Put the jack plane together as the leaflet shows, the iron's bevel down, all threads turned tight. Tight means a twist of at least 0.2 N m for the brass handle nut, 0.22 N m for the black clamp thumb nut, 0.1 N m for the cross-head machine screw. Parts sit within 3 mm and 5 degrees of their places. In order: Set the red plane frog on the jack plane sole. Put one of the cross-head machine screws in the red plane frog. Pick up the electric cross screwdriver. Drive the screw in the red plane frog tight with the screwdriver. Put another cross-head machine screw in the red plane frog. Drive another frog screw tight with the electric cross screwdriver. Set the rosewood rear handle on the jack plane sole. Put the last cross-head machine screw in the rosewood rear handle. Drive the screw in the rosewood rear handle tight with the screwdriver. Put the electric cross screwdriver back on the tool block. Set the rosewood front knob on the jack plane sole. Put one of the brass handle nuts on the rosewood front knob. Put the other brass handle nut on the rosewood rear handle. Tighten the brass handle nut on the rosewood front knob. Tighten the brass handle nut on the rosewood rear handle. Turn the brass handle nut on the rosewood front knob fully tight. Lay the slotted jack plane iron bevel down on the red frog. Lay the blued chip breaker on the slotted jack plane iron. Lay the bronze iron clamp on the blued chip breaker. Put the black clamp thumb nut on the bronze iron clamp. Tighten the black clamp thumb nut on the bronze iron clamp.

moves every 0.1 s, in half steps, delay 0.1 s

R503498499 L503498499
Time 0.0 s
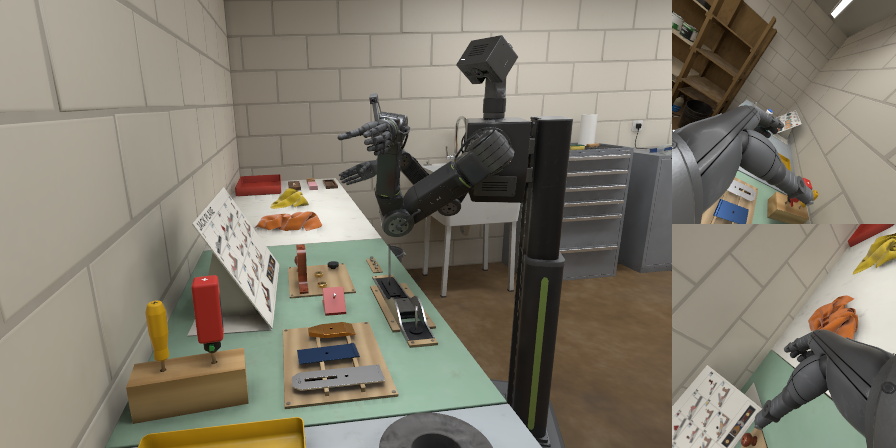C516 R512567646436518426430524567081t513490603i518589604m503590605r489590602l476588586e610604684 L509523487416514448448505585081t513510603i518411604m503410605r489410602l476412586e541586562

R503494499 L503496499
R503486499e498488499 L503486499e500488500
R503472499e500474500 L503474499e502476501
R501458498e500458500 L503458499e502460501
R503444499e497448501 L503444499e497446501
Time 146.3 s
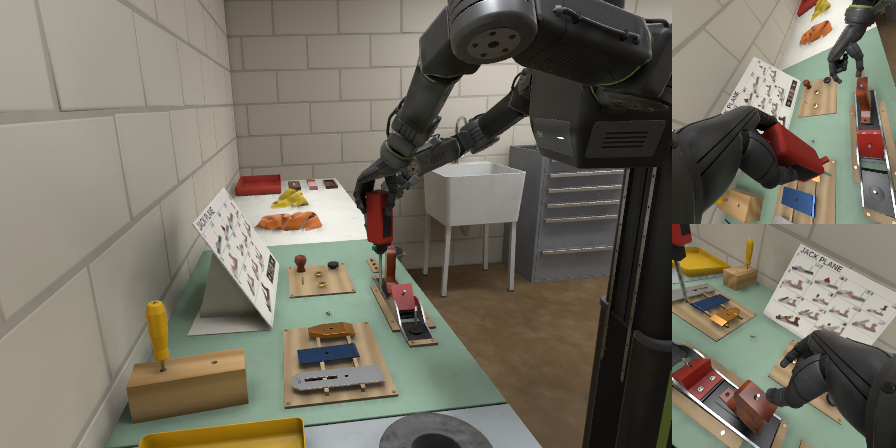C516 R523590533509595469403500474021t512516605i513562605m505536562r492534556l482533550e604533589 L520558474502600501573499432035t505485604i519439605m506437606r489438603l476442592e546480390

R480486484502488501500
hold
hold
R501498498
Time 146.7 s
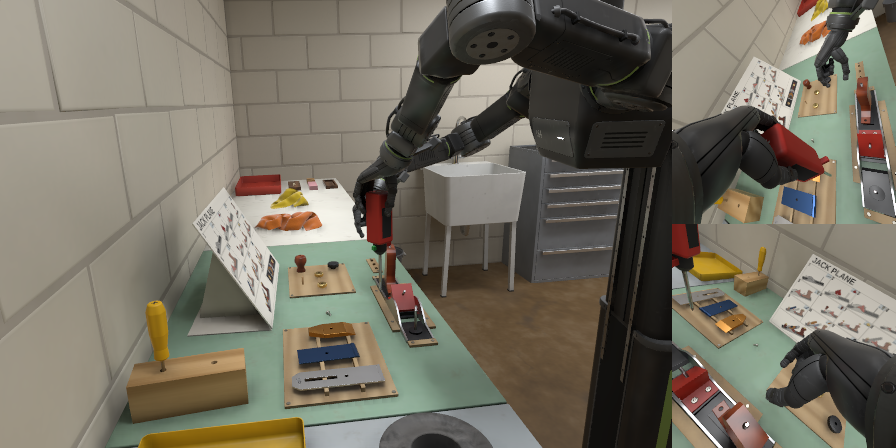C516 R519588531511595471406500467021t512516605i513562605m505536562r492534556l482533550e601534588 L520558474502600501573499432035t505485604i519439605m506437606r489438603l476442592e546480390

hold
hold
R502500497
R506498495 L506496495 B501498500
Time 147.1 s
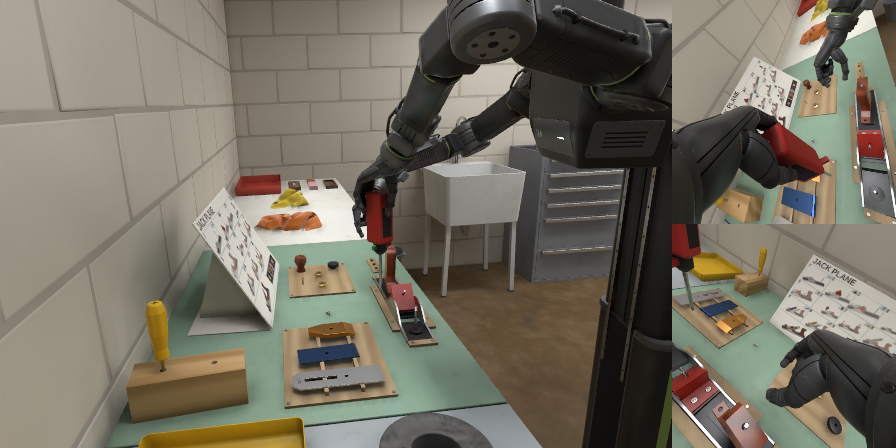C516 R519588531511595471406500467021t512516605i513562605m505536562r492534556l482533550e601534588 L520558474502600501573499432035t505485604i519439605m506437606r489438603l476442592e546480390

R510498490 L510496490 B503496500
R512498486 L510496485 B504494500
R512500482 L512498482 B506493500
R516500477 L516498477 B507491500
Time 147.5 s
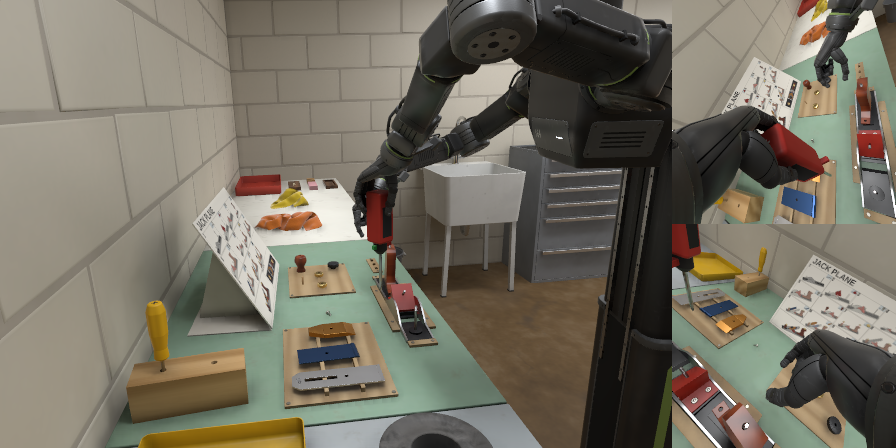C516 R519588531510595471406500467021t512516605i513562605m505536562r492534556l482533550e600534590 L520558474502600502573500432035t505485604i519439605m506437606r489438603l476442592e545480390

R518500471 L519498472 B508490500
R520498468 L520498468 B508488500
R524498465 L524496465 B509488500
R525498464 L525496464 B510487501
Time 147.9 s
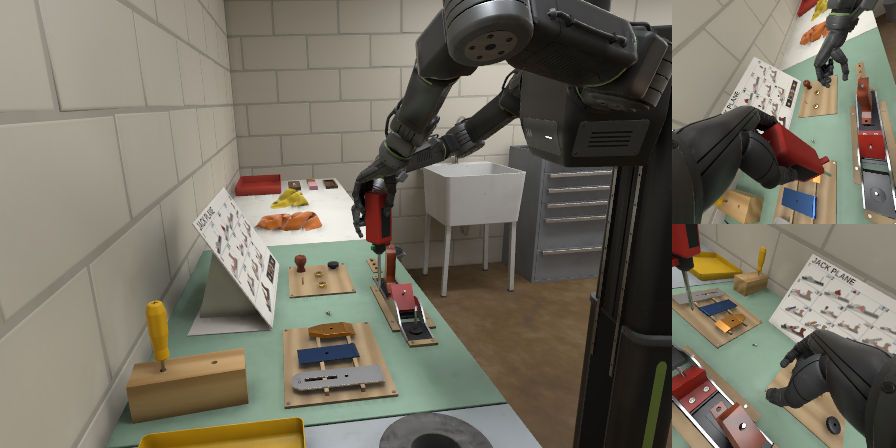C516 R519588531511595471406500467021t512516605i513562605m505536562r492534556l482533550e597536594 L520558474502600502573500432035t505485604i519439605m506437606r489438603l476442592e545481390

R525498464 L525496464 B510487501
R523498463 L523498463 B510487500
R522500464 L522498464 B509487500
R524500465 L524498465 B509488500
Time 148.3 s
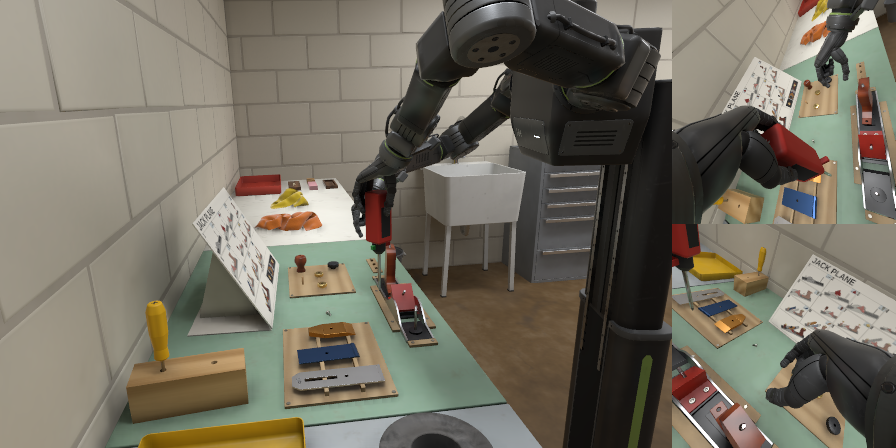C516 R519588531510595471406500467021t512516605i513562605m505536562r492534556l482533550e594538599 L520558474502600502573500432035t505485604i519439605m506437606r489438603l476442592e545481390

R523498467e495508494 L523498470 B508489500
R520498470 L520496470e519496479 B507490500
R517498473 L518498474 B506492500
R514498480 L515496479 B505494500
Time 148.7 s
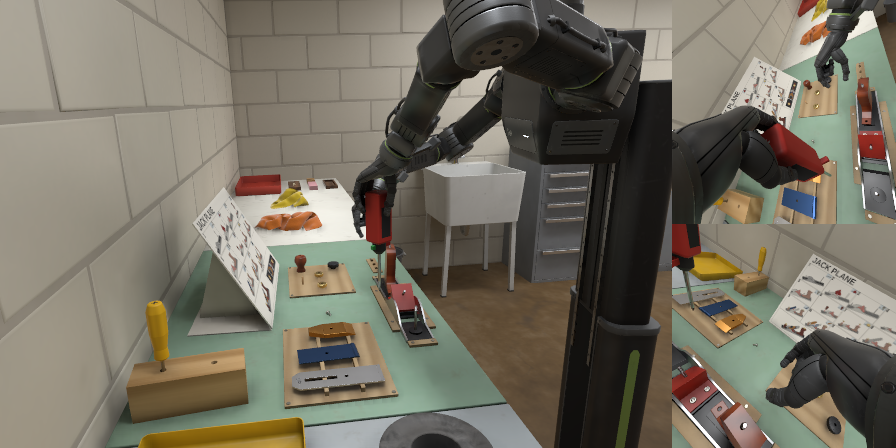C516 R519588531510595471406500467021t512516605i513562605m505536562r492534556l482533550e591539603 L520558474502600502573500432035t505485604i519439605m506437606r489438603l476442592e546481389

R511498484 L511498484 B504495500
L508498488
hold
hold
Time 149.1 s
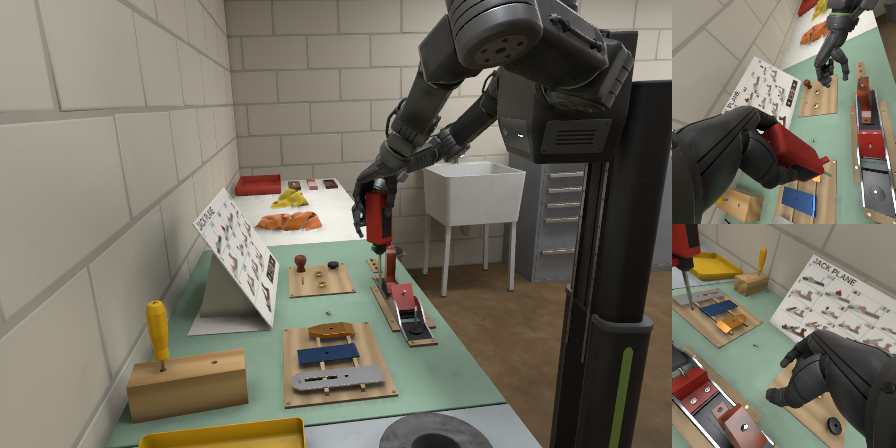C516 R519588530511595471406500467021t512516605i513562605m505536562r492534556l482533550e590539603 L520558473502600502573499432035t505485604i519439605m506437606r489438603l476442592e546481389

hold
hold
hold
hold
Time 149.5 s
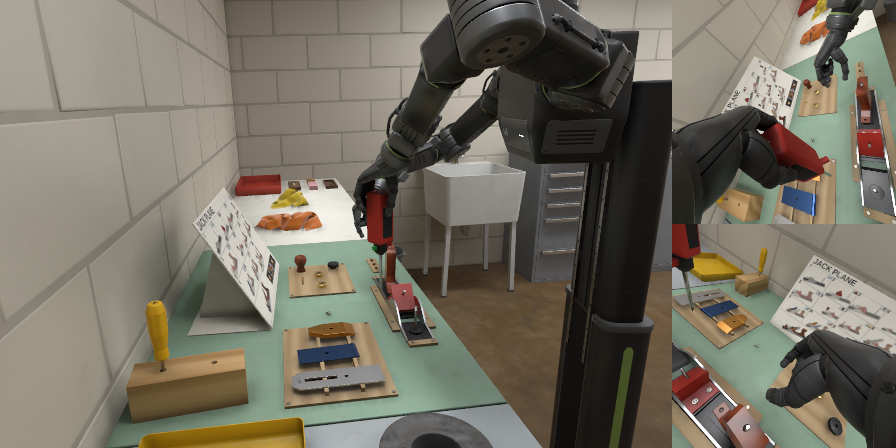C516 R519588530511595471406500467021t512516605i513562605m505536562r492534556l482533550e590539603 L521558473502600502573499432035t505485604i519439605m506437606r489438603l476442592e546481389

Ri500501500
Rt500495501i499507502
Rt500486501i499517501
Rt500478499i500522499
